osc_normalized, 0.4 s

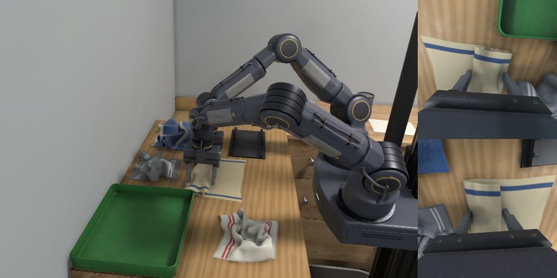R 556 -50 17, 0 1 -100, -100 1 0, 70. L 559 73 25, 2 0 -100, 100 -1 2, 70. Base. Camera 419 1105 706, 10 -88 -46, -99 -12 2

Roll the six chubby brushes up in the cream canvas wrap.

[0.003, -0.001, 0.009, 0.000, 0.000, 0.000, -0.26, 0.002, 0.000, 0.013, 0.000, 0.000, 0.000, -0.28, 0.000, 0.000, 0.000]
